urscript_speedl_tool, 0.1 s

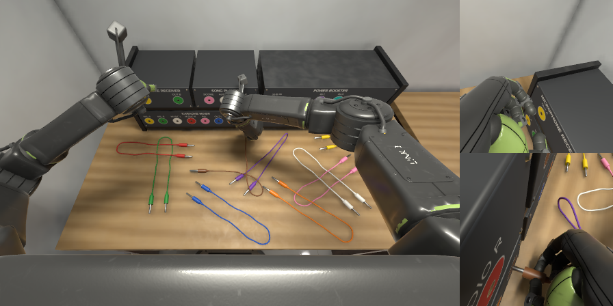R 57 584 466, -28 89 36, 94 32 -6, 1, tips 18 35 106, 19 57 107, 6 45 62, -10 43 56, -22 42 51. L -240 368 438, 24 66 72, 97 -17 -17, 14, tips 17 -26 106, 18 -67 108, 6 -43 75, -10 -40 66, -21 -39 60. Base. Head 0 58. Camera 640, 0 85 53, 100 0 0

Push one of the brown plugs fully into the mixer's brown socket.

speedl(in_tool([0.002, 0.000, 0.003, 0.00, 0.00, 0.00]), a=5) # right
rq_move(255) # right
set_thumb([0.005, 0.027, -0.030]) # right
set_index([0.009, -0.025, -0.030]) # right
set_middle([0.000, 0.000, 0.000]) # right
set_ring([0.000, 0.000, 0.000]) # right
set_little([0.000, 0.000, 0.000]) # right
speedl(in_tool([0.001, -0.002, 0.004, 0.00, 0.00, 0.00]), a=5) # left
rq_move(216) # left
set_thumb([0.000, 0.000, 0.000]) # left
set_index([0.000, 0.000, 0.000]) # left
set_middle([0.000, 0.000, 0.000]) # left
set_ring([0.000, 0.000, 0.000]) # left
set_little([0.000, 0.000, 0.000]) # left
set_base([0.000, 0.000, 0.00])
set_head([0.00, 0.00])
